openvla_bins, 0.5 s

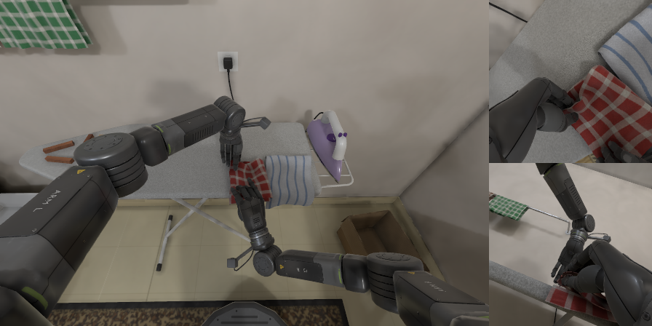R -29 91 692, -42 -55 72, -2 -79 -62, 0, tips 15 40 126, 22 52 126, 4 49 127, -12 47 122, -28 90 109. L -31 11 748, -4 93 35, -4 35 -93, 0, tips 16 -43 124, 21 -57 126, 4 -57 125, -13 -63 121, -28 -60 109. Base. Head 0 49. Camera 1484, 0 -66 -75

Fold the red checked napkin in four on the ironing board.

128 128 128 128 128 128 0 128 128 128 128 128 128 128 128 128 128 128 128 128 128 128 126 128 130 104 130 126 0 128 128 128 128 128 128 128 128 128 128 128 128 128 128 128 128 128 128 128 128
